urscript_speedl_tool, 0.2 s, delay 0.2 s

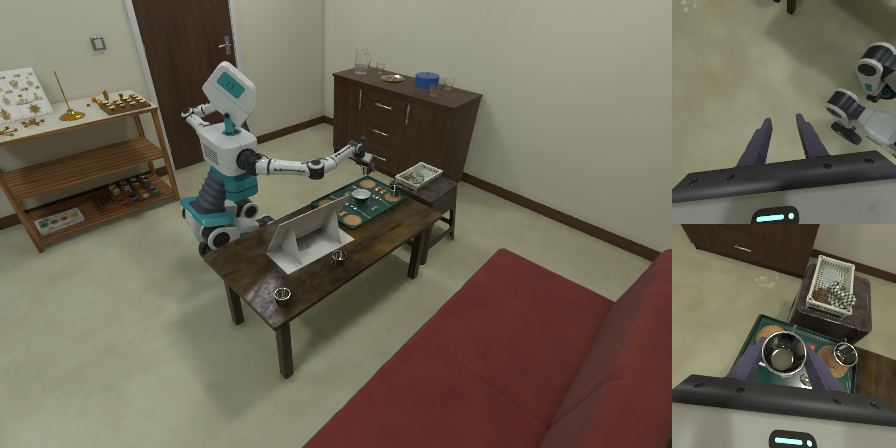R 213 1076 2045, 36 77 53, 83 0 -56, 66. L -550 1026 2330, 26 97 -2, -7 0 -100, 45. Base. Camera 1245, 1 59 81, 100 -2 0

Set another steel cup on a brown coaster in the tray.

speedl(in_tool([0.000, 0.000, 0.000, 0.00, 0.00, 0.00]), a=5) # right
rq_move(144) # right
speedl(in_tool([0.000, 0.000, 0.000, 0.00, 0.00, 0.00]), a=5) # left
rq_move(166) # left
set_base([0.150, 0.000, 0.00])
